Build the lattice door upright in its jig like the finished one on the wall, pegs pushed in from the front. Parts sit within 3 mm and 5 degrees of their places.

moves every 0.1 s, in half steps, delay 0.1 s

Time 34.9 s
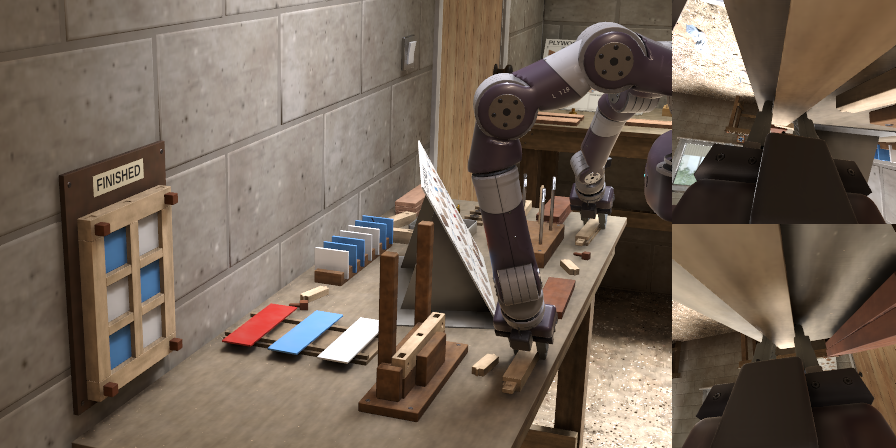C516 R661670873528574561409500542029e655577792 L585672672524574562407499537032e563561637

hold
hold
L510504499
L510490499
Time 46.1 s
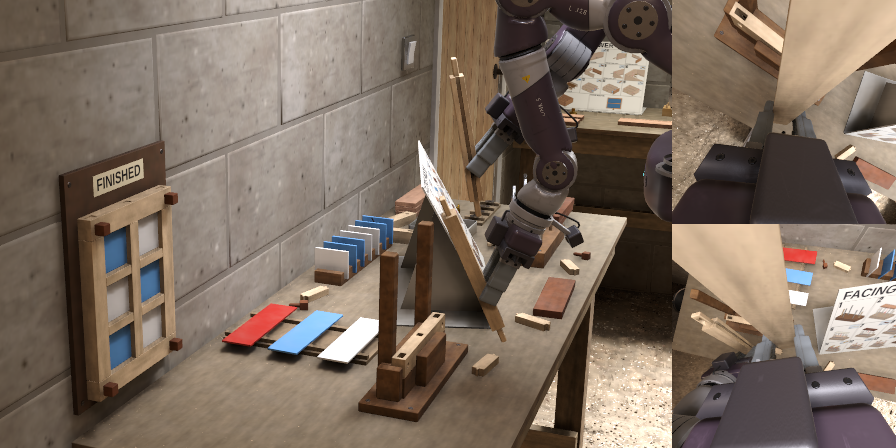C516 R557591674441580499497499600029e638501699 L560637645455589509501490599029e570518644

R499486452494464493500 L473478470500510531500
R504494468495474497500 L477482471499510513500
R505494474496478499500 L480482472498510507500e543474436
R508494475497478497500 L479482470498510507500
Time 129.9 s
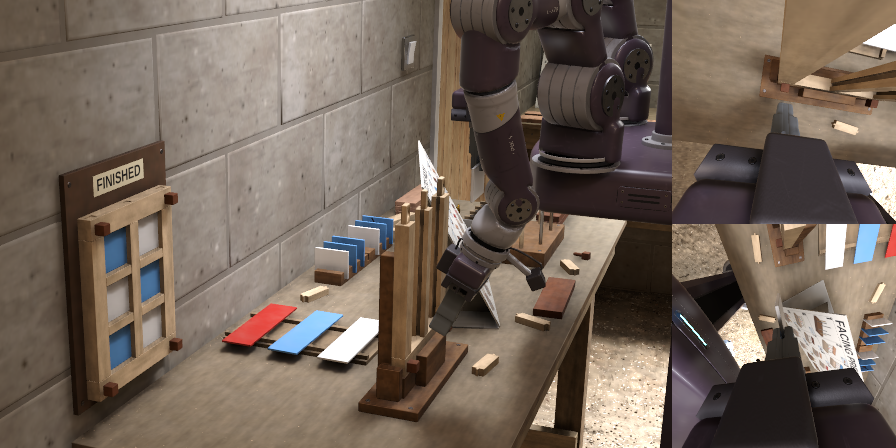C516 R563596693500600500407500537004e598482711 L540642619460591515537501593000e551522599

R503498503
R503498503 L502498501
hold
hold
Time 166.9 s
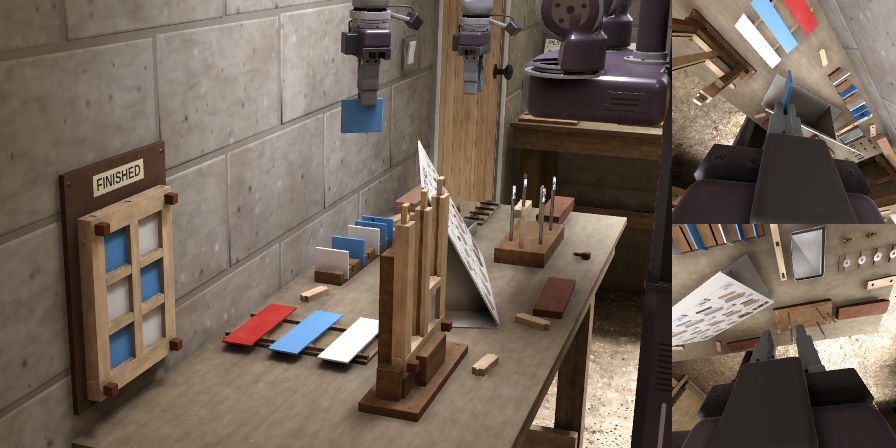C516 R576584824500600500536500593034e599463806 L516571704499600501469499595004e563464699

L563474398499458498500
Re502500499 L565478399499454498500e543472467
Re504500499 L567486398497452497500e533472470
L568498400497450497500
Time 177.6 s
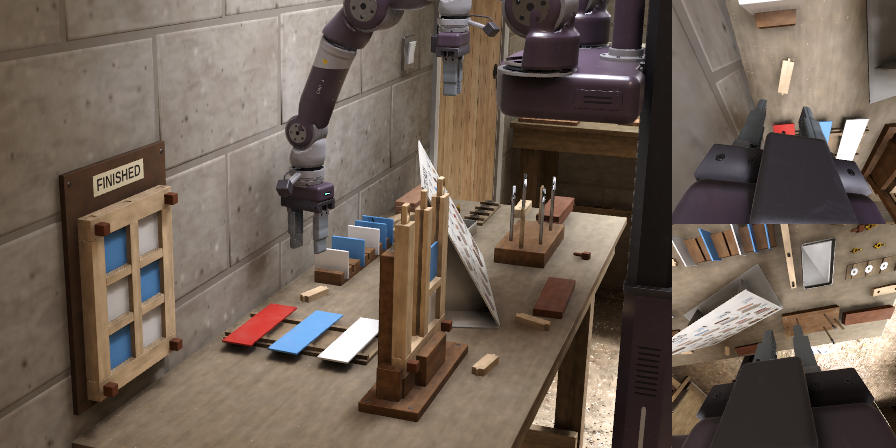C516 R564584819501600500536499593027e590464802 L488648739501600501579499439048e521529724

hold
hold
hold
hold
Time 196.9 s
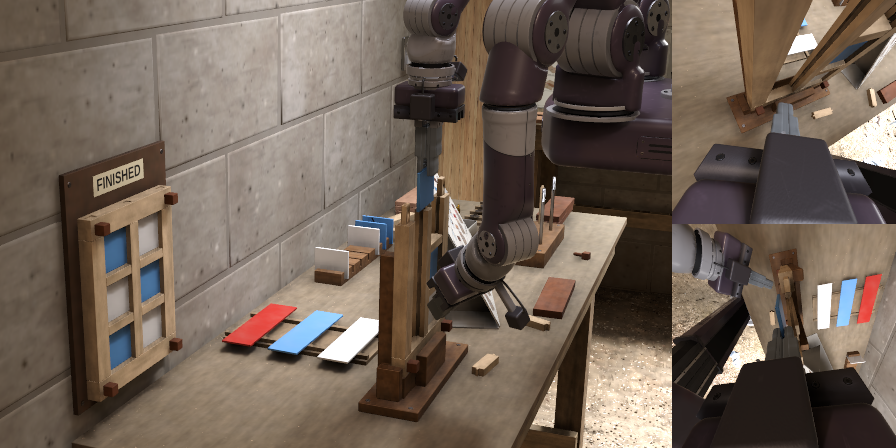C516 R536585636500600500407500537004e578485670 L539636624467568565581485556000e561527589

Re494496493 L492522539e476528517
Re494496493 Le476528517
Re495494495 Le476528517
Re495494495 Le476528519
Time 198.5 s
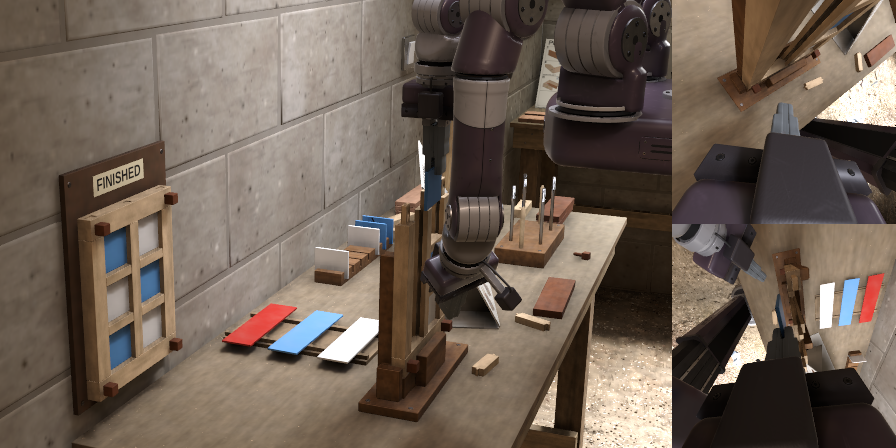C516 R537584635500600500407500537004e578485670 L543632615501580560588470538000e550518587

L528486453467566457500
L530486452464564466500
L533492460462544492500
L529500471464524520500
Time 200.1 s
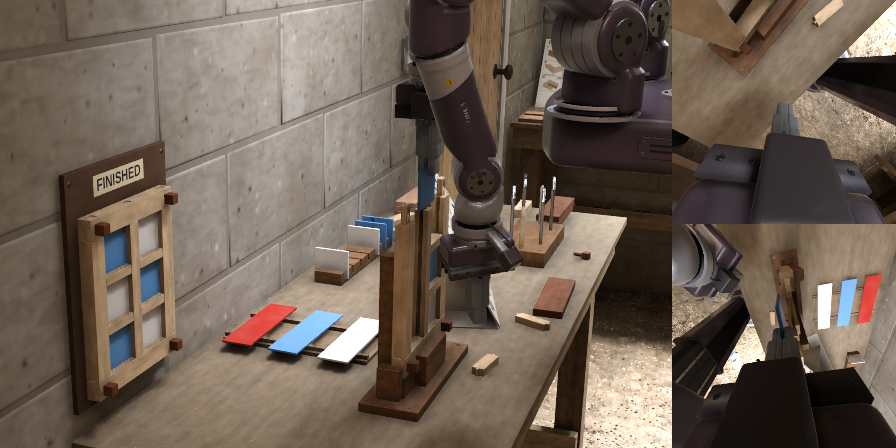C516 R536585636500600500407500537004e578485670 L552633609504597523597490524000e534510586

L466504551550448538500
L465506553547454537500
L463510556545464535500
L463516554533478528500
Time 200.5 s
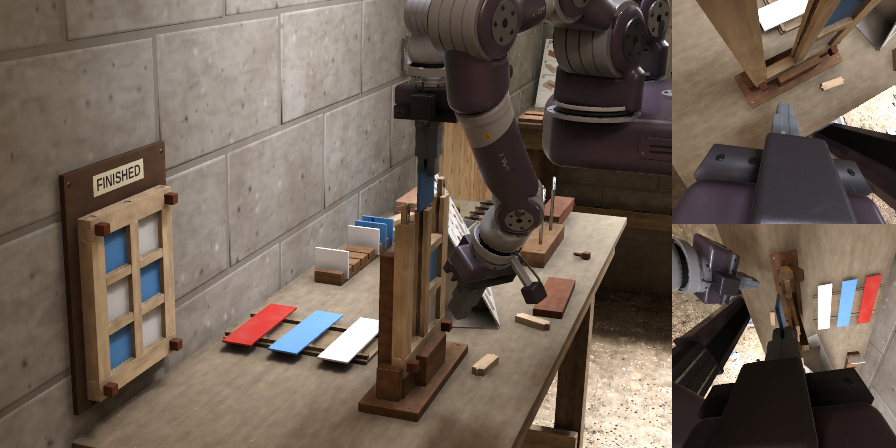C516 R536585635500600500407500537004e578485670 L545634619469581550584499554000e543526568

L469520546516490514500
L479518531
L490510515
hold
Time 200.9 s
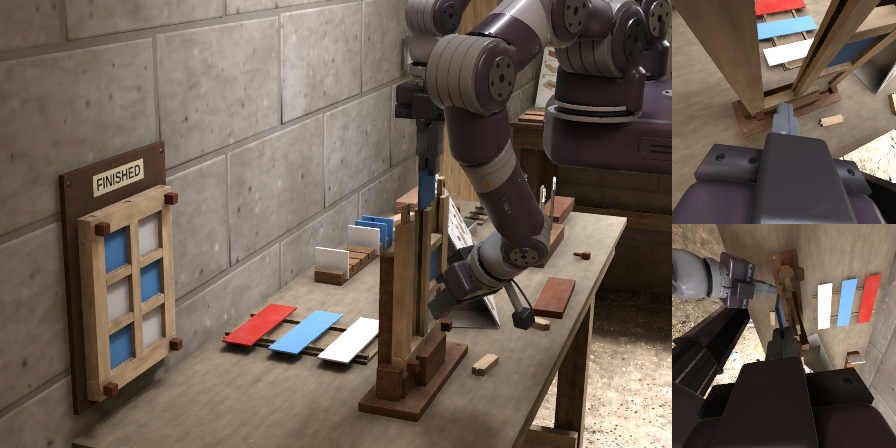C516 R536585635500600500407500537004e578485670 L539638628455568558579499562000e541540570

hold
hold
hold
hold
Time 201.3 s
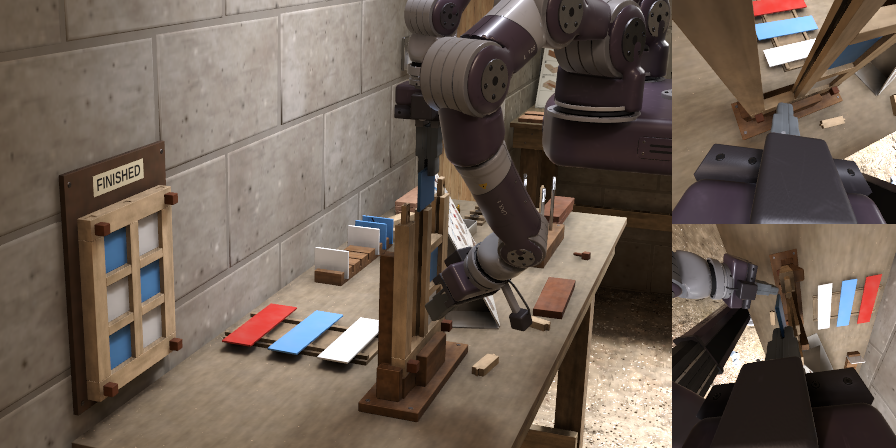C516 R536585635500600500407500537004e578485670 L538639629455568558578500562000e540540571

R503498503
hold
hold
hold
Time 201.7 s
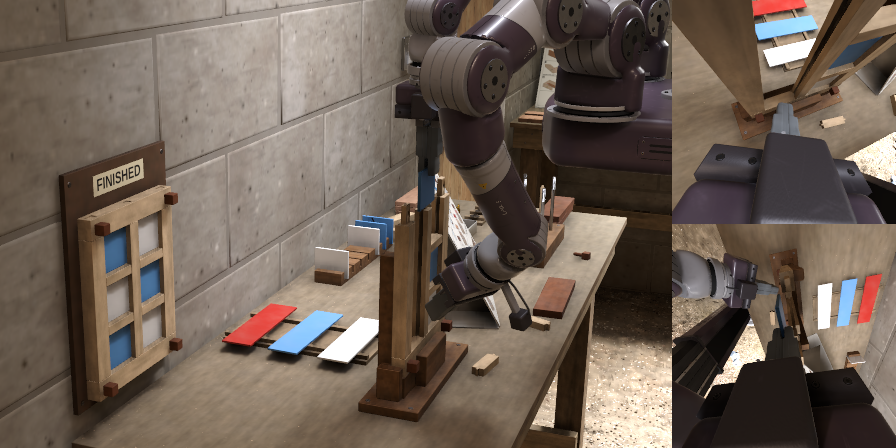C516 R536585635500600500407500537004e578485670 L538639629455568557578500562000e540540571

R497504503
R489508505501502502500
R485508506
R483506507
R489510507
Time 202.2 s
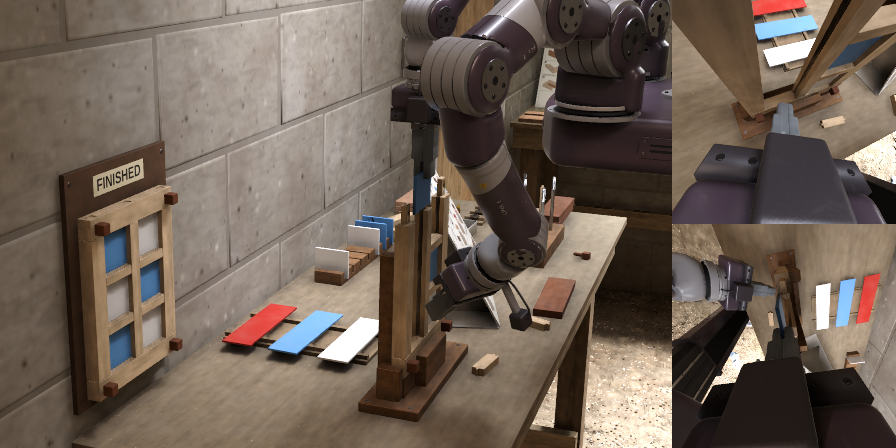C516 R534586636500600501407500537004e576487670 L538639629455568557578500562000e540540571

R499514504
R502516501
R502516501
R502510501
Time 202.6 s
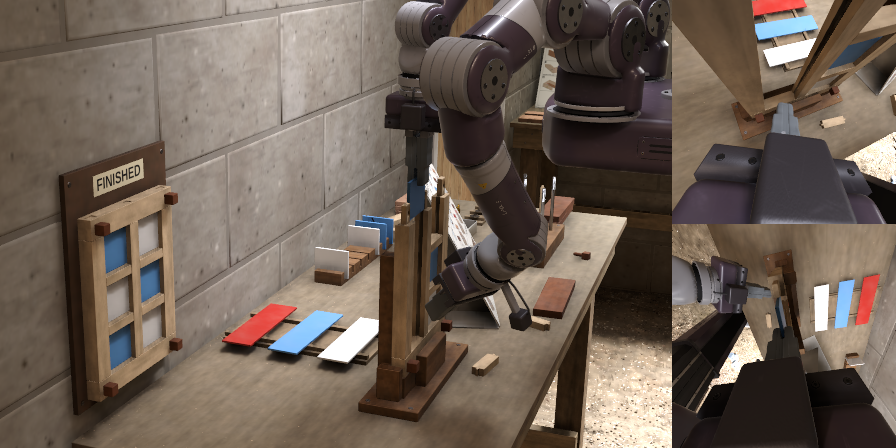C516 R532589637500600501407499537004e575489670 L538639629455568557578500562000e540540571

hold
hold
hold
R502526501 L492500515
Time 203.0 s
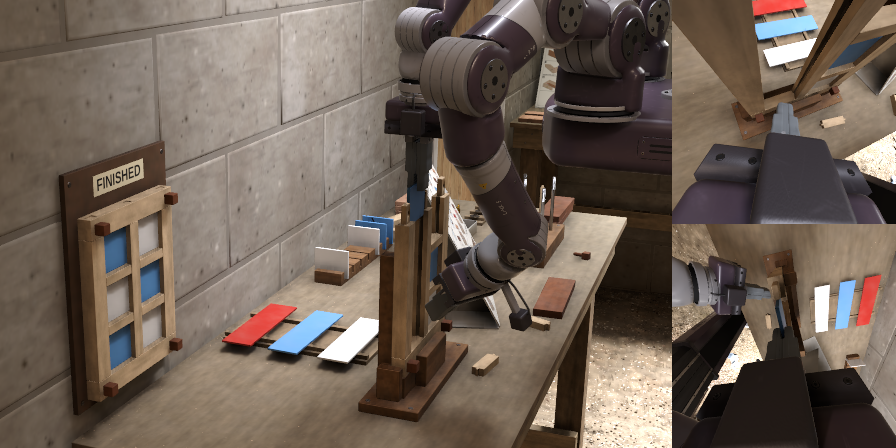C516 R532591637500600501407499537004e574490669 L538639629455568557578500562000e540540571

R503554503 L483500528499500502500
R503568503 L476498534
R504568505 L477498529
R503566503 L486498518
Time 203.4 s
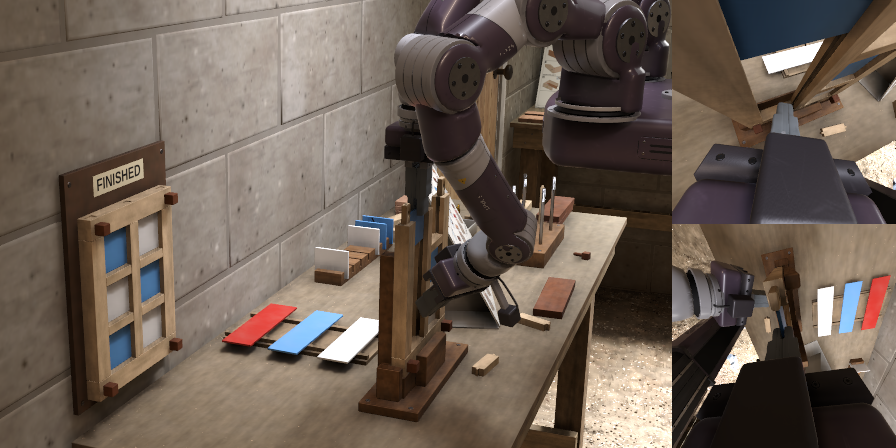C516 R532602637500600501407500537004e572496667 L534639634454568557579501562000e533541579

R503564503
R504552501
R504540501
R504534501
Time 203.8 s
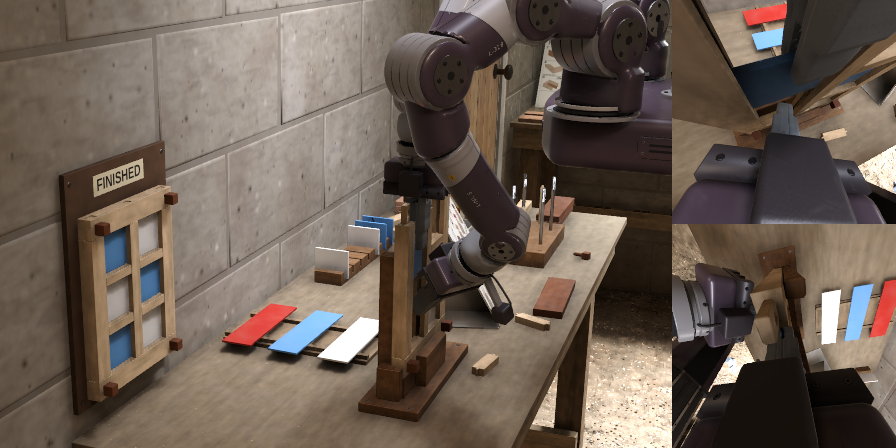C516 R532615637500600501407499537004e568505665 L533639635454568557578501562000e530540583

R503530503498500501515
R502518501
R502506501
hold
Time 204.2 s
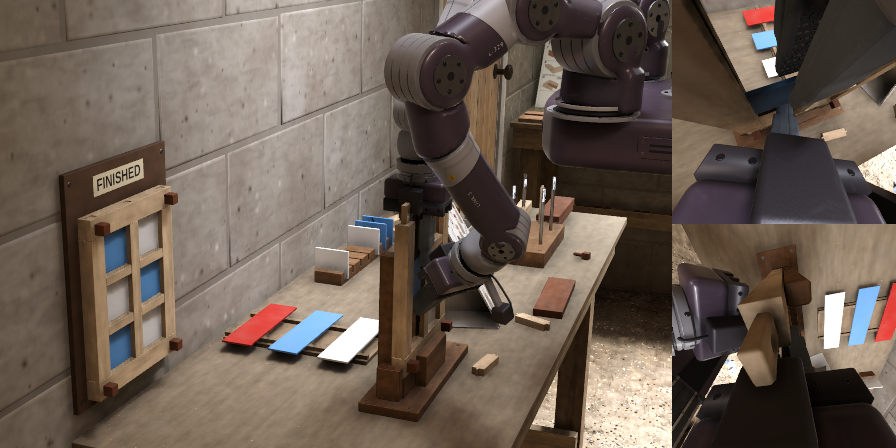C516 R532621637500600500407500537019e567510664 L533639635454568557578501562000e530540583

R502490501 L502502501
R502460501 L502518501498500499500
R502426501 L502536501495500495500
R502408501 L504546499492498494500
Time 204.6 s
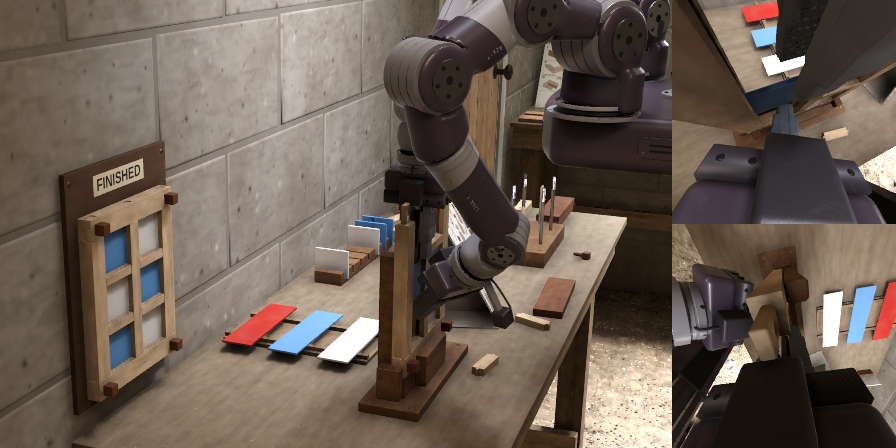C516 R532615637499600500407499537019e568507665 L533642635455569556579501562000e530542584

R502406501 L504546499492498494500
R502408499 L506538500490500492500
R502412499 L506528498490500492500
R502444501 L508518498493500496500
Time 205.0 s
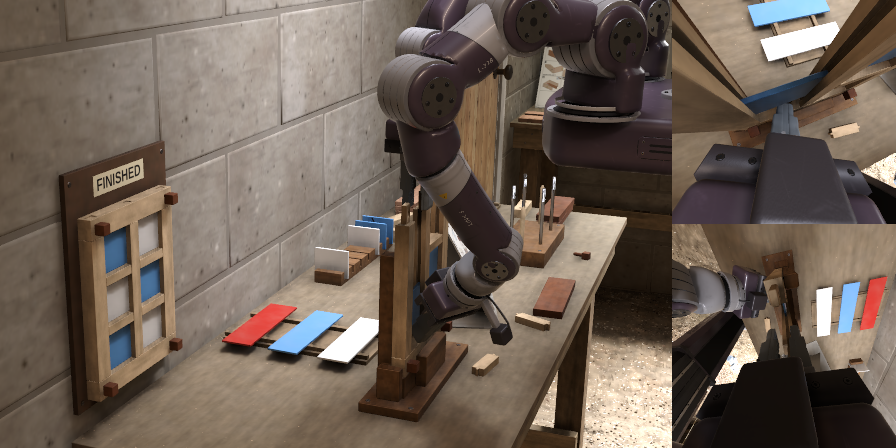C516 R532596637499600500407499537019e572494668 L533651635458575552578501562000e528548589

L510510497
L512508497
L512506497
L508502500
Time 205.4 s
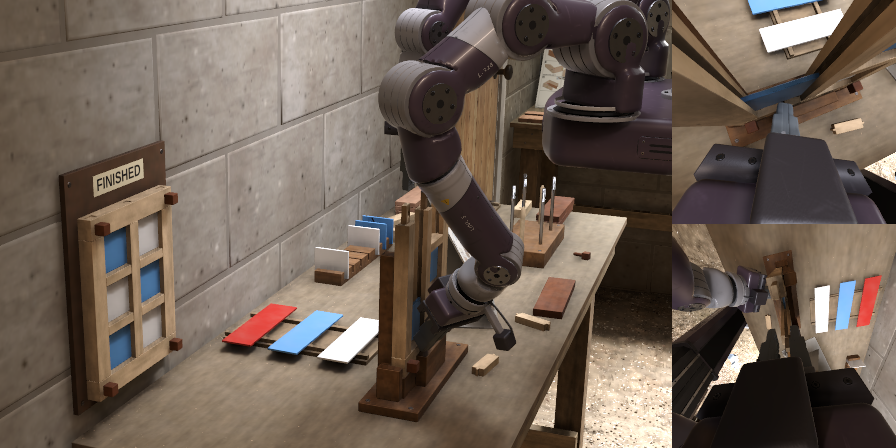C516 R532591637499600500407499537019e574490670 L535654634459576550578501562000e529550589

L504500501
hold
L502498501
hold
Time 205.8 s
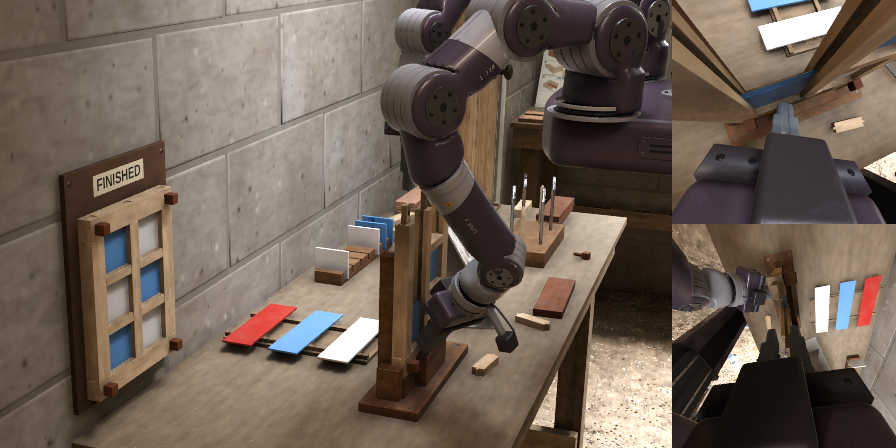C516 R532591637499600500407500537019e574490670 L535654634459576550578501562000e529551589

R505494505500500500525 L504498501
R518476526500502500500 L515500496
R530458556500504500500 L528500490
R530456587500496500500 L533486485
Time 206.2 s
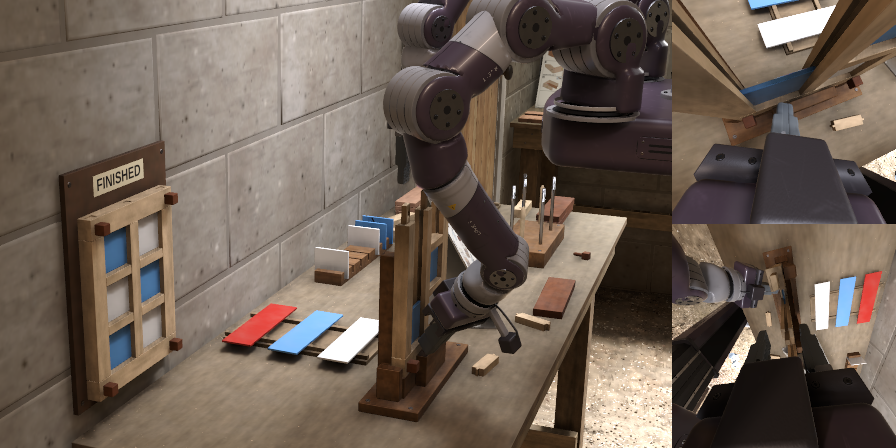C516 R534589641500600500408500538044e575487671 L537655633459576550578501562000e530551587

R525466611500486500500 L532470479500498500500
R512484627499476498500 L522458483500494500500e529472448
R500502629501468498500 L514458492500492500500e516474467
R497522623502460499500 L502490499500498500500
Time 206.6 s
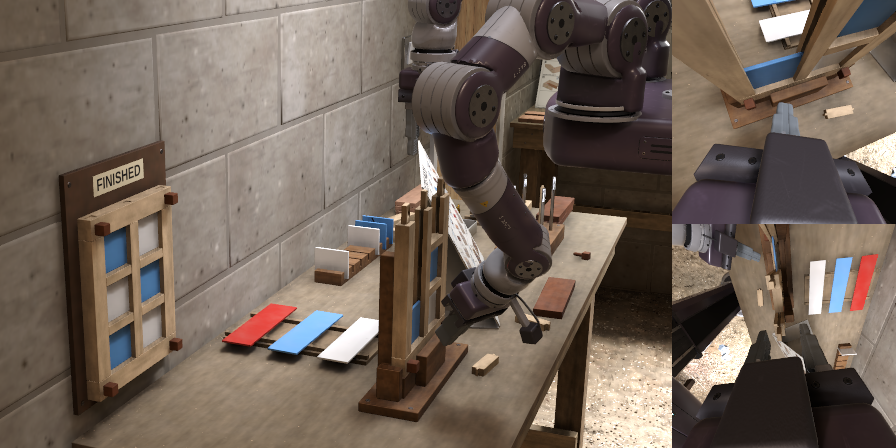C516 R538583664500600499404500527044e579475684 L543648629458576549576501564000e538549576

R505536615500454500500 L493526506500508500500
R521550600502450499500 L493528506
R538558587502446501500 L499510502
R553566571501442502500
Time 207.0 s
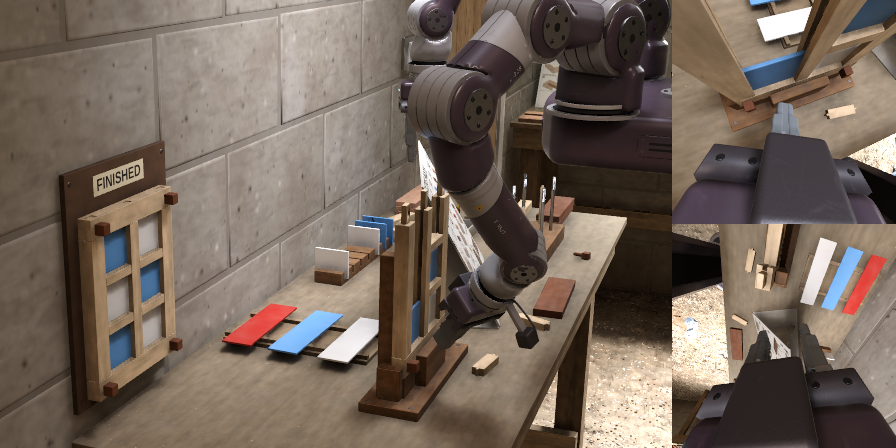C516 R540592686500600499400500492044e575475696 L542651630459576550578501562000e537550576

R562570560500440500500
R568572550500440500500
R572574542501442502500
R576580535501444502500
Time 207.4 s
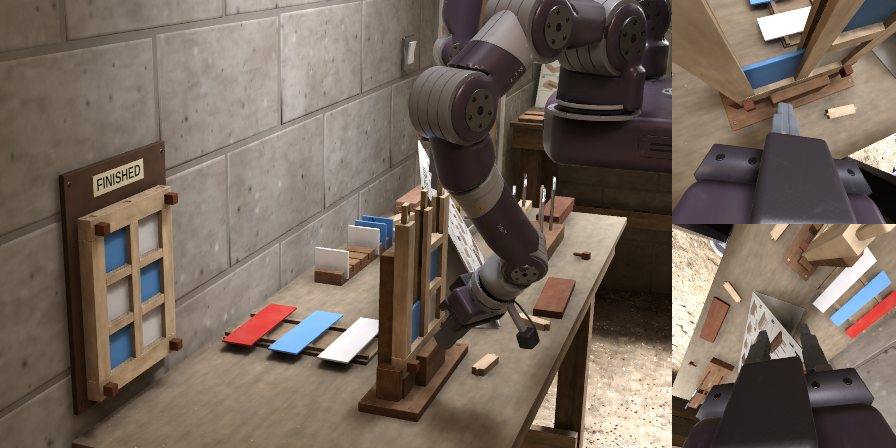C516 R553608698500600499413500450044e568482701 L542651630459576550578501562000e537550576

R580580528500450500500
R586584526500464500500
R588588527500478500500
R590592527500492500500
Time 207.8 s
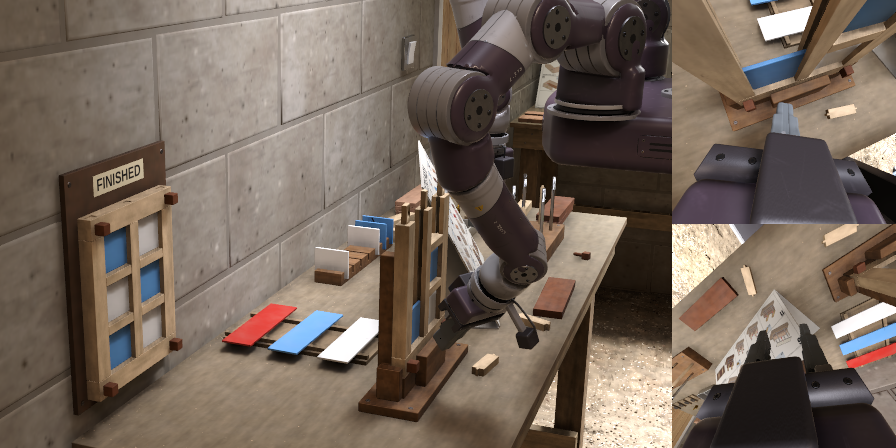C516 R570627704500600500433500426044e559498703 L542651630459576550578501562000e537550576

R586594526501506502500
R579594524501512502500
R570592520501512502500
R547578514500508500500
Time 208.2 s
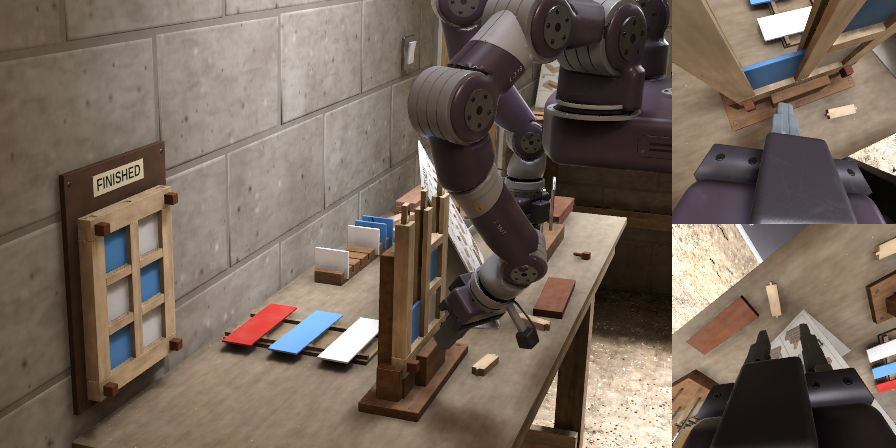C516 R587648709500600500431500428044e554527708 L542651630459576550578501562000e537550576

R525562508500504500500
R509536504
hold
hold
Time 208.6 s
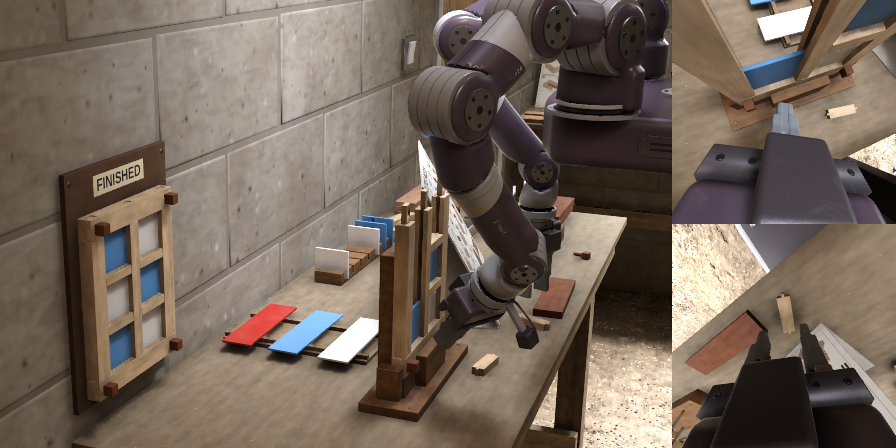C516 R591659711500600500429500430044e555543711 L542651630459576550578501562000e537550576

hold
hold
R495528497
R490554494
R495552495
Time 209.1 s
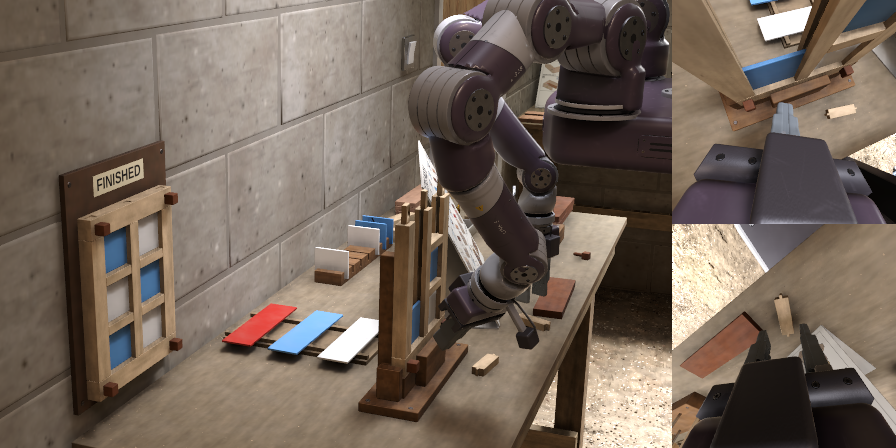C516 R591663710500600500429500430044e555545711 L542651630459576550578501562000e537550576

R499538498
R502532501
R502528501
R502516501
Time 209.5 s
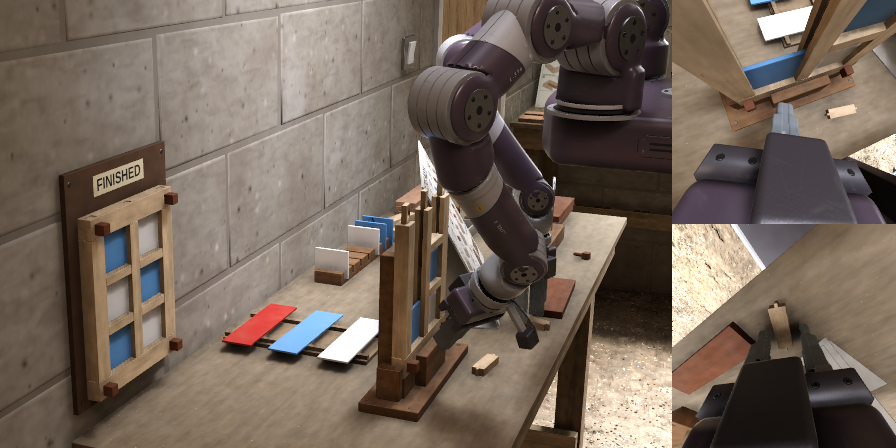C516 R590672709500600500429500430044e557554709 L542651630459576550578501562000e537550576

hold
hold
R502498501500500500473
hold
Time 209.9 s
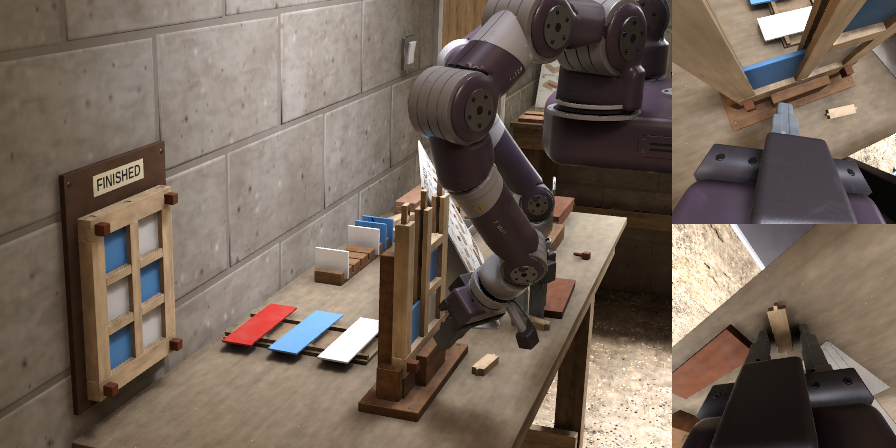C516 R590673709500600500429500430041e557555709 L542651630459576550578501562000e537550576

hold
hold
hold
R502500499500500500495
hold
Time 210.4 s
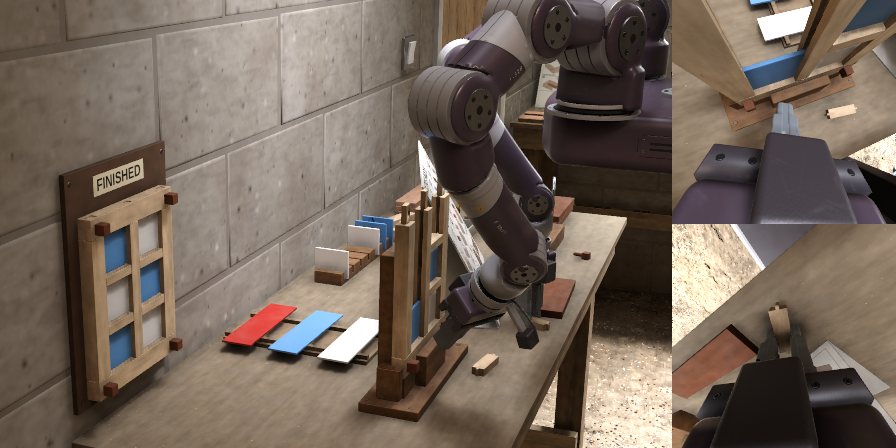C516 R590673709500600500429500430021e557555709 L542651630459576550578501562000e537550576

hold
R501500502
R501496502 L502492499
R501472502 L508464490504496501500
R498442501500502500500 L513432478507492504500
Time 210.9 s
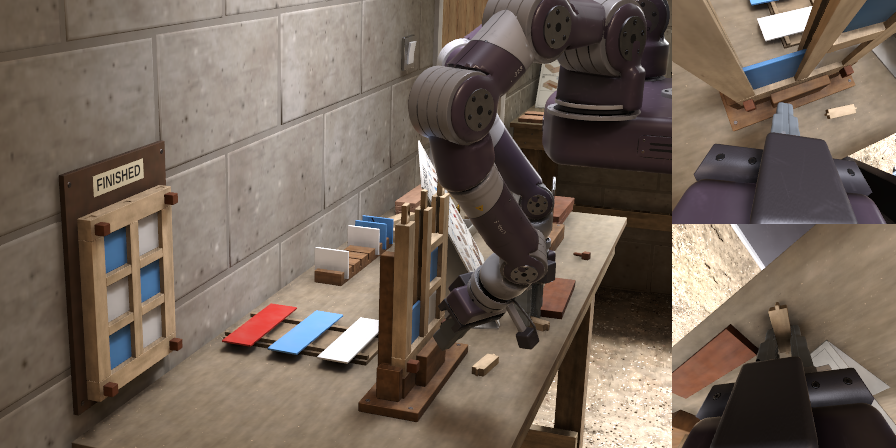C516 R590673709501600500429500430021e557555709 L542651630459576550578501562000e537550576

R488414495500510500500 L517406470513488509500
R476396490501520502500 L515394471516490512500
R468388488500526500500 L505410486516504512500
R463388487500530500500 L493438506511516511500
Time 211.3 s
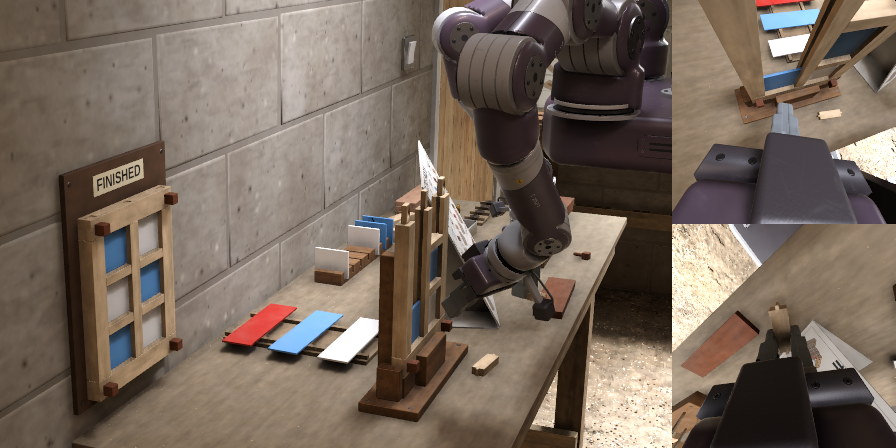C516 R587656708500600500424500435021e555538707 L544633624452570553573500568000e552536561

R457390487500536500500 L482476524
R454394484499538498500 L477506531503504503500
R457396479499538498500 L486512523
R459396470500540500500
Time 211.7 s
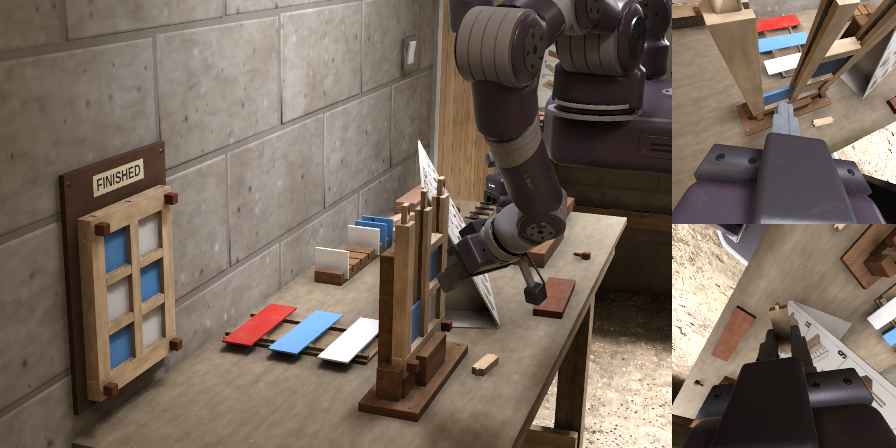C516 R578633705500600500410500456021e557510703 L541627627452565560578500562000e547531563

R461398455500538500500
R465408439500532500500
R467424420500526500500
R469440403499522498500
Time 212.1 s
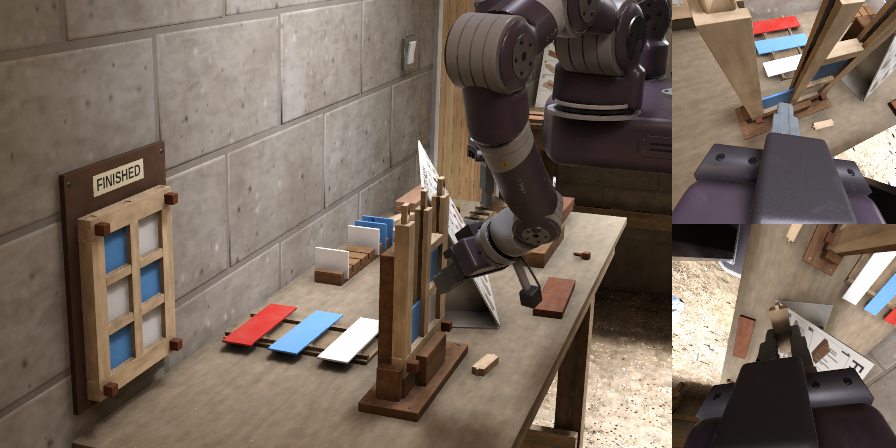C516 R570612696499600500402499481021e569485696 L541627628452564560578500562000e546532564

R476460390499520498500
R480472383500518500500
R480480375498520501500
R477482378498524501500
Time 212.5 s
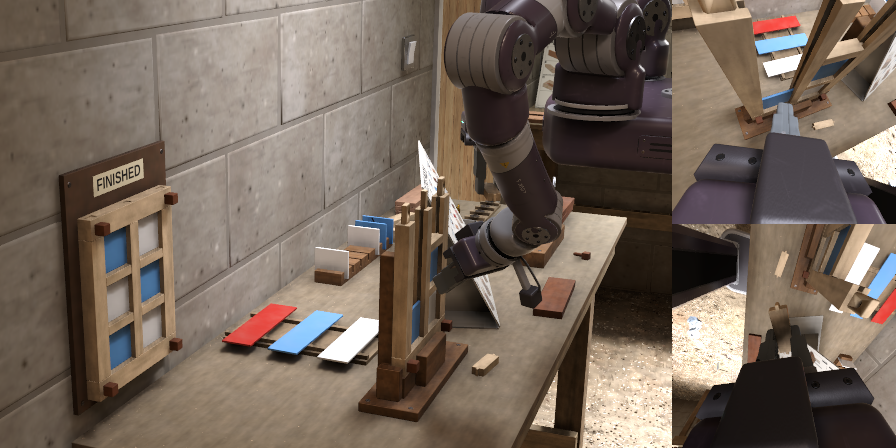C516 R564602673500600501400500496021e580478682 L541627628452564560578500562000e546532564

R468480384498526501500
R455478390498528501500
R443478398498530501500
R431478409498530501500 L501498502
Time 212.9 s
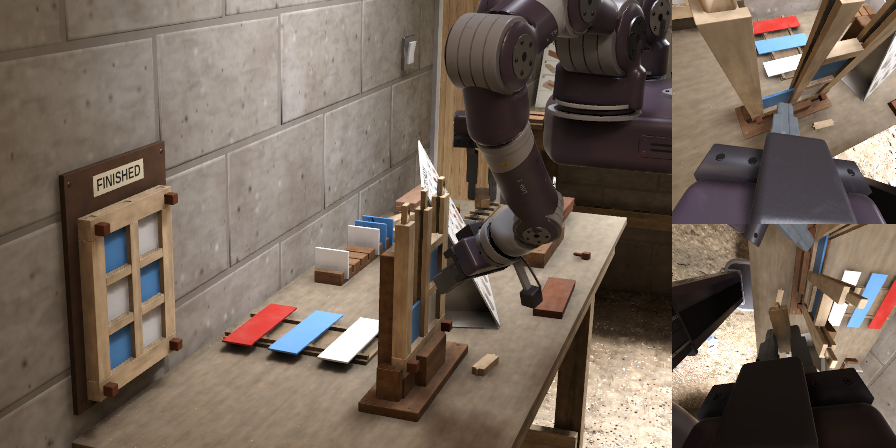C516 R557598648500600501401500514021e583481671 L541627628452564560578500562000e546532564

R427486437498528501500
R432498471498524501500
R441506498499516502500
R456510512499506502500
